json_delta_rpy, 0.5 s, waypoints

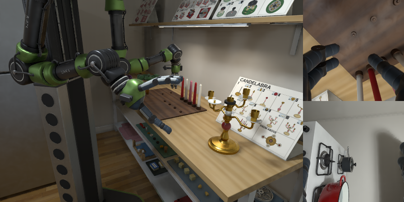R 436 -285 343, 97 -18 -14, 14 -2 99, 126, tips 0 -75 146, 12 74 147, -12 74 147. L 347 486 177, 0 -2 -100, 7 100 -2, 42, tips 0 30 146, 12 -29 146, -12 -29 147. Base. Camera 504 -754 535, -23 90 -36, 97 25 0

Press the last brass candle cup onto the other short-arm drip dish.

{"right": {"position": {"x": -0.1, "y": 0.0, "z": 0.0}, "rotation": {"roll": 0.1, "pitch": 0.0, "yaw": -0.1}, "thumb": {"thumb_x": 0.0, "thumb_y": 0.1, "thumb_z": 0.0}, "index": {"index_x": 0.0, "index_y": -0.1, "index_z": 0.1}, "middle": {"middle_x": 0.0, "middle_y": -0.1, "middle_z": 0.0}}, "left": {"position": {"x": -154.1, "y": 139.9, "z": -54.7}, "rotation": {"roll": 0.9, "pitch": 0.0, "yaw": 12.6}, "thumb": {"thumb_x": 0.0, "thumb_y": -0.4, "thumb_z": 0.1}, "index": {"index_x": 0.0, "index_y": -0.1, "index_z": -0.1}, "middle": {"middle_x": 0.0, "middle_y": -0.1, "middle_z": -0.1}}}
